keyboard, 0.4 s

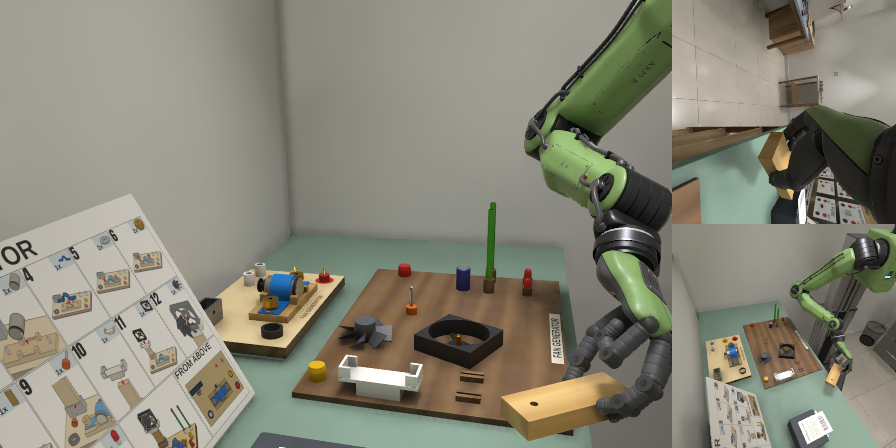R 244 331 551, -64 75 -20, 31 0 -95, 41, tips 16 18 124, 23 73 125, 6 73 125, -10 43 56. Base. Camera 428, -1 27 96, 100 3 0

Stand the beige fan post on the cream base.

> a10 f1 w9 i2 e2 l1 x15
